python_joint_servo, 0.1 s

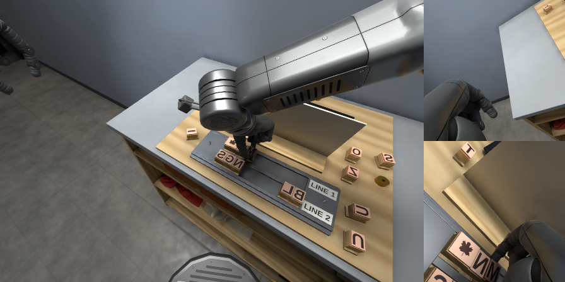R joints 134 7 -117 111 95 -87 115, 421 -48 910, -17 -20 -96, 90 -44 -7, 15, tips 14 27 124, 15 68 125, 7 45 62, -10 43 56, -22 42 51. L joints 149 83 -96 110 99 -94 19, 391 398 1106, 0 0 -100, -98 17 0, 25, tips 15 -19 124, 15 -75 125, 6 -43 74, -10 -40 66, -21 -39 59. Torso joints 193. Base. Head 7 42. Camera 148 12 1271, 63 9 -77, 12 -99 -2
right.servo_j([2.344, 0.119, -2.043, 1.933, 1.657, -1.523, 2.008])
right.gripper.move(0.015)
right.move_thumb(0.014, 0.027, 0.124)
right.move_index(0.015, 0.068, 0.125)
right.move_middle(0.007, 0.045, 0.062)
right.move_ring(-0.010, 0.043, 0.056)
right.move_little(-0.022, 0.042, 0.051)
left.servo_j([2.601, 1.457, -1.679, 1.922, 1.736, -1.644, 0.336])
left.gripper.move(0.025)
left.move_thumb(0.015, -0.019, 0.124)
left.move_index(0.015, -0.075, 0.125)
left.move_middle(0.006, -0.043, 0.074)
left.move_ring(-0.010, -0.040, 0.066)
left.move_little(-0.021, -0.039, 0.059)
torso.move(0.193)
base.move(0.000, 0.000, 0.000)
head.move(0.120, 0.739)

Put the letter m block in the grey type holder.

right.servo_j([2.351, 0.103, -2.047, 1.945, 1.644, -1.530, 2.036])
right.gripper.move(0.016)
right.move_thumb(0.014, 0.025, 0.124)
right.move_index(0.016, 0.068, 0.125)
right.move_middle(0.007, 0.044, 0.063)
right.move_ring(-0.010, 0.044, 0.055)
right.move_little(-0.021, 0.041, 0.052)
left.servo_j([2.601, 1.457, -1.679, 1.922, 1.736, -1.644, 0.337])
left.move_thumb(0.016, -0.019, 0.124)
left.move_ring(-0.010, -0.041, 0.066)
